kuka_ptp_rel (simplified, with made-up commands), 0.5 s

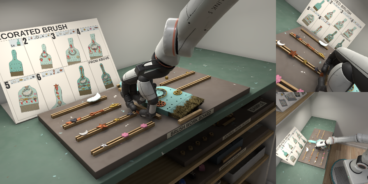R joints 38 3 127 33 18 -53, 512 -281 823, 3 -2 -100, 92 -38 3, 8, tips 24 46 154, 25 88 157, 9 62 105, -14 57 94, -30 55 84. Torso joints 369. Base. Camera 183 320 1205, 44 -80 -41, -89 -46 -4

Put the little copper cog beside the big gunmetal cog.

PTP_REL {A1 0.03, A2 0.17, A3 0.20, A4 1.00, A5 -0.31, A6 -0.89}
GRIP(4.9)
SET_thumb({thumb_x -0.1, thumb_y 2.5, thumb_z -0.1})
SET_index({index_x -0.5, index_y -3.0, index_z -0.1})
